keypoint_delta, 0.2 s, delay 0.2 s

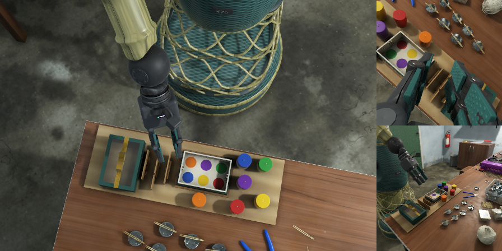R -47 1057 209, 13 80 -58, -97 -3 -26, 30. Camera 1236, 0 97 24, 100 0 0

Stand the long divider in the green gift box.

R499519506489491482487491492
